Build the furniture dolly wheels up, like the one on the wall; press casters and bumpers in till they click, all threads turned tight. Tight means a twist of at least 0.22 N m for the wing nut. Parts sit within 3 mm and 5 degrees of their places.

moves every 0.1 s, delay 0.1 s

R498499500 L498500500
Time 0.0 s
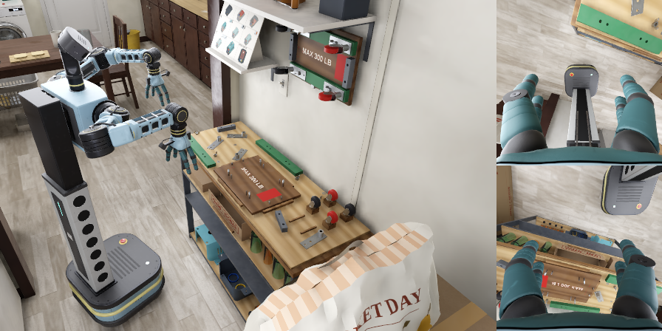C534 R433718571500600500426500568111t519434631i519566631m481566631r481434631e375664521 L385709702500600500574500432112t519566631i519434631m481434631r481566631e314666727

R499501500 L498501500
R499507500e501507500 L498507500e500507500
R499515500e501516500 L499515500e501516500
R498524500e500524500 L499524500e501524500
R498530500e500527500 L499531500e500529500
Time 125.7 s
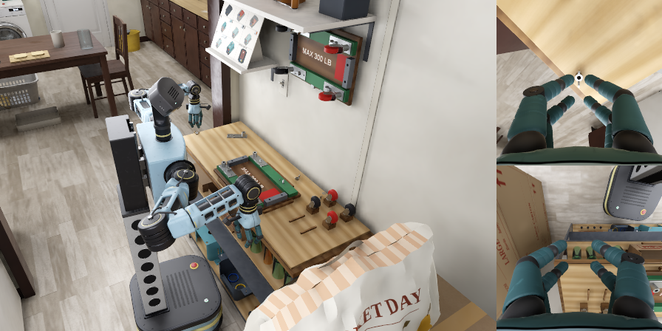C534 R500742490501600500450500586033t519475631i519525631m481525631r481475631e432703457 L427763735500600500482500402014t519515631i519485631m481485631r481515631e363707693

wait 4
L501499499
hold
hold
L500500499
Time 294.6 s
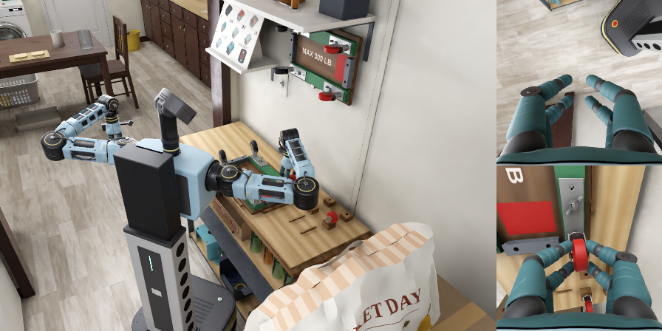C534 R549752591513599507588485546013t518485630i519514630m481515630r481487630e550710512 L345742641500600500529500404019t518517631i519482631m481482631r481517631e309702575

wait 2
R500497499
R499499499500500500500t500533479i500456464m500455463r500544463
Rt500512495i500482492m500481492r500518492
Rt500499500i500501500m500501500r500499500
Rt500497500i500503500m500503500r500497500
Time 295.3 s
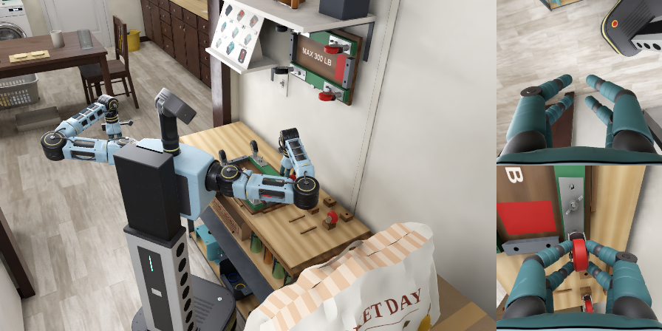C534 R549752591513599506588485546013t518485630i519515630m481516630r481486630e550710513 L345741641500600500529500404019t518517631i519482631m481482631r481517631e309702575

Rt500495500i500504500m500504500r500496500
hold
Rt500498500i500502500m500502500
Rt500499500i500502500m500502500r500496500
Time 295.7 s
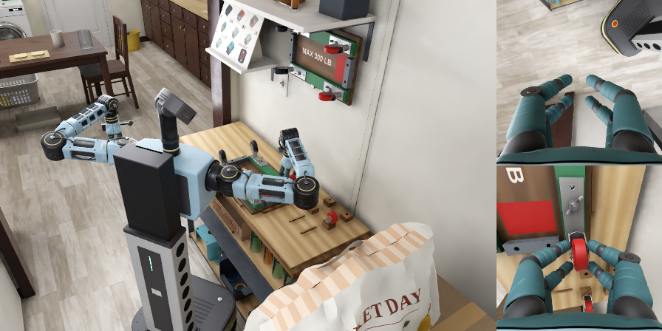C534 R549752591513599507588485546022t518480630i519519630m481520630r481482631e550710513 L345742641500600500529500404019t518517631i519482631m481482631r481517631e309702575

R500499499t500498500i500503500m500502500r500496500
R500492499t500497501i500503501
R500483499m500502500r500497500
R500472499i500502501
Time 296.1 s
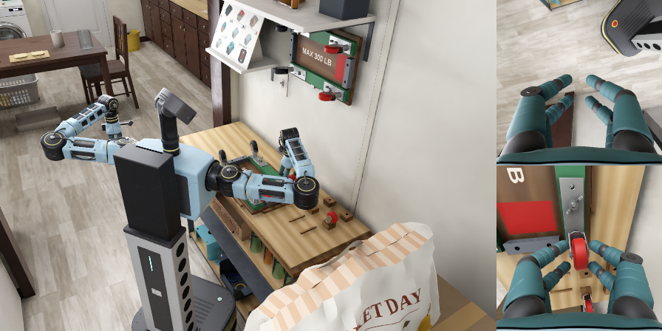C534 R549751591513599507588486546028t518478630i519522631m481522631r481478631e550710513 L345741641500600500529500404019t518517631i519482631m481482631r481517631e309702575

R501467497
R508473488500500501500
R517484476499500502500
R530497460498501503500
